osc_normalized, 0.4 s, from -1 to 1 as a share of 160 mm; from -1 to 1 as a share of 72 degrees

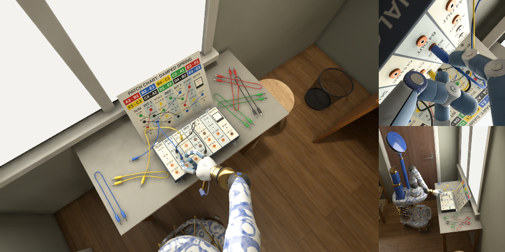R 439 -214 87, 76 31 -57, 53 22 82, 27, tips 0 28 102, 15 9 146, -15 9 146. Base. Camera 264 -94 995, 30 -22 -93, -58 -82 1

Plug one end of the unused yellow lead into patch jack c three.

[0.007, 0.146, 0.292, 0.100, 0.088, -0.041, 0.63, 0.000, 0.000, 0.000, 0.000, 0.000, 0.000, 0.000, 0.000, 0.000, 0.000, 0.000, 0.000]
